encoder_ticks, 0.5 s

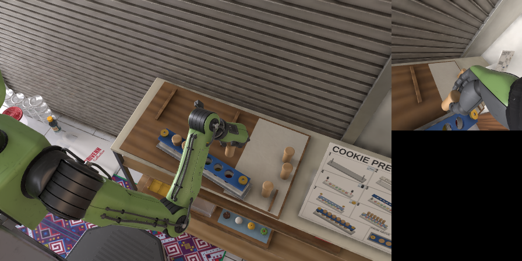R joints 17 23 111 -103 48, 514 -326 164, 0 8 -100, 67 -74 -5, 28, tips 15 24 124, 24 67 125, 6 67 126, -10 43 56. Torso joints 802. Base. Camera -34 -568 1210, 43 30 -85, 51 -86 -4
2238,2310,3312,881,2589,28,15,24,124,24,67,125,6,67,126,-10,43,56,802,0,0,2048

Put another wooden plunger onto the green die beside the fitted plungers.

2122,2208,3516,907,2405,13,15,36,122,23,62,124,6,59,123,-10,43,56,803,0,0,2048
